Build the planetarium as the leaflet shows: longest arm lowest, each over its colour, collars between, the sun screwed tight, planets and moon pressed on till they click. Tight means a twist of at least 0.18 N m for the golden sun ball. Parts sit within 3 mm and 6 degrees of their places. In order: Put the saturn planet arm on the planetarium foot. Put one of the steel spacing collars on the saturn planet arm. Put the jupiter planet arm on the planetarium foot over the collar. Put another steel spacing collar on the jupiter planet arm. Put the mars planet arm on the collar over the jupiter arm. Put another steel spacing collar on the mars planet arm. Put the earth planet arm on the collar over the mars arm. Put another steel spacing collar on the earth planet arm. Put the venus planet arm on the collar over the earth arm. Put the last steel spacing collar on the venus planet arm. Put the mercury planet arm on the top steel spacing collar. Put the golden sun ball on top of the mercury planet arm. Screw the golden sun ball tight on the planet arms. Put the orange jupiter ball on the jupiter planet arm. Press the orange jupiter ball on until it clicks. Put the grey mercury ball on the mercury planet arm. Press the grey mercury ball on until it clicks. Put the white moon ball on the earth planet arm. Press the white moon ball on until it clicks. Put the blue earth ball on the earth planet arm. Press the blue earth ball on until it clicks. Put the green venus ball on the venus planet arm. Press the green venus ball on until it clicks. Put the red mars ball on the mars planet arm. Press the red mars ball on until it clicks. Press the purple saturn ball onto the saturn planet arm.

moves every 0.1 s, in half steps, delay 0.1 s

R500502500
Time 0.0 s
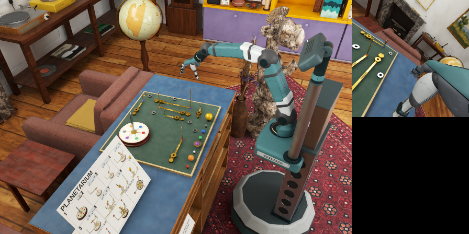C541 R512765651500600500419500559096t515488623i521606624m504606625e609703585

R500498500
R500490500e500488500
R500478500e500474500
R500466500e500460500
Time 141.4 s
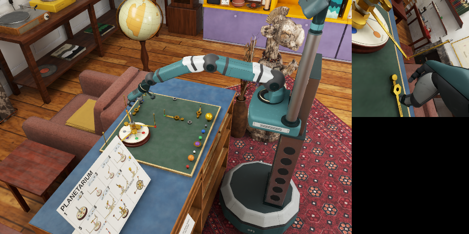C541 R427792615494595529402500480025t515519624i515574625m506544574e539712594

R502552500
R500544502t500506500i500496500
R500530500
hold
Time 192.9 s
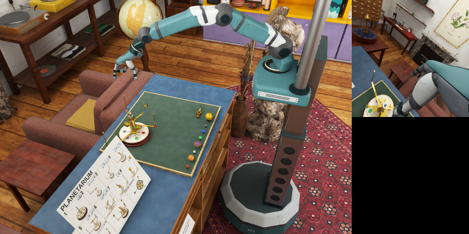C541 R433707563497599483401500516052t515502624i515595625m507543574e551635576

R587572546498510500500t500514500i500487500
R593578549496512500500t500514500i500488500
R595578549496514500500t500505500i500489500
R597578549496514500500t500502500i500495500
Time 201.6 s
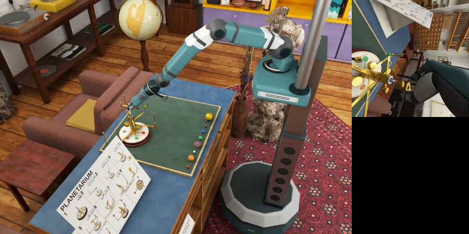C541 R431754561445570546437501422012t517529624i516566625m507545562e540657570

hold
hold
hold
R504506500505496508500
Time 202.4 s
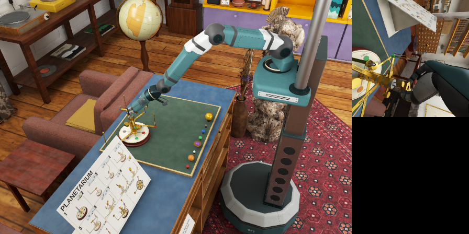C541 R431757560437563546441501419012t517529624i516566625m507545562e540659569

R500518502
R500518502t500518494
R500518500
R498518500
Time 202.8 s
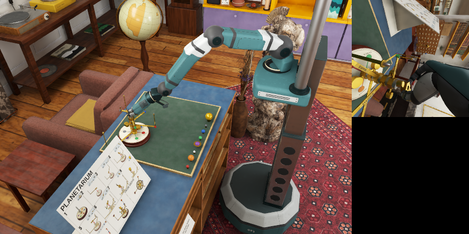C541 R431760560436561546441500419012t517529624i516566625m507545562e539662569

R500520500
R500520502
R498518502
hold
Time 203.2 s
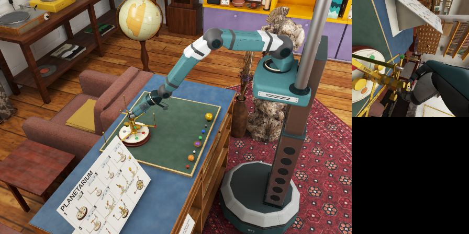C541 R430763560436561546441500419012t516529624i516566625m507545562e538664569

hold
hold
R502504500t501509498i501491498
Rt501500500i500499500
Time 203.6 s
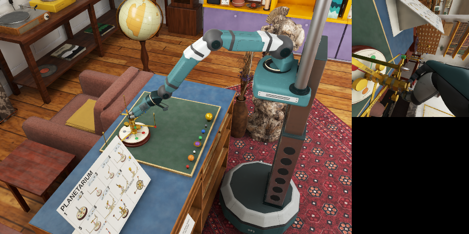C541 R430764560436561546441500419012t516529624i516566625m507545562e538665569

Rt500498500i500502500
Rt500496500i500504500
R500502500
hold
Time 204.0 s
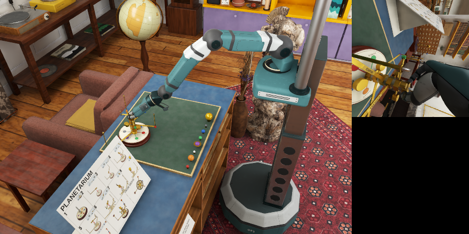C541 R431765560436561546441500419017t516526624i516569625m507545562e538665569

Rt500497500m500499504
Rm500499506
R500494500i499501500
R502482498m500500506
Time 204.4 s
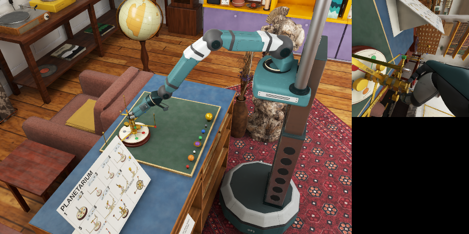C541 R430764560436561546441500419019t515523624i516571625m507544566e538665569

R504464498m500500506
R508446501m500499505
R520428505498502496500m500500502
R535408509495506490500m500500502
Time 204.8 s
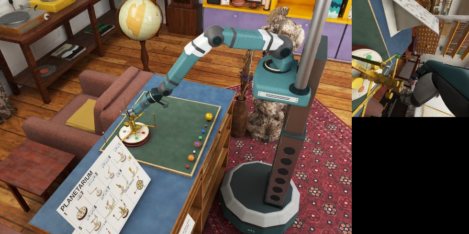C541 R432756560436561546442500419020t515522624i515572625m507544573e541655569

R547394511489510485500
R555390512483514479500
R569404513482516477500
R587430512480518474500
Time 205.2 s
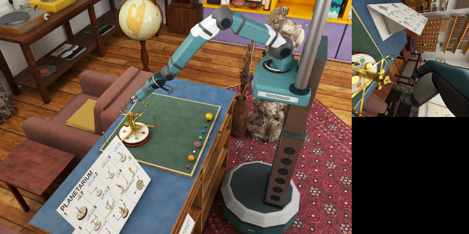C541 R441737561444570545437500422020t515522624i515572625m507544574e549638570

R595462513482518477500
R591490513483516481500
R574510509489512487500
R550518508493508491500
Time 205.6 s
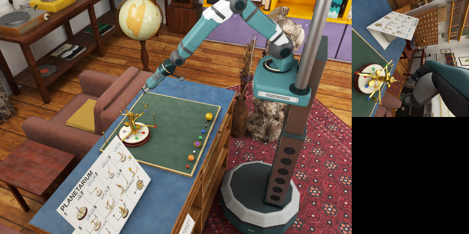C541 R462728563462583540428500431020t515522624i515572625m507544575e563621573

R528516504
R512510503498502498500
hold
hold
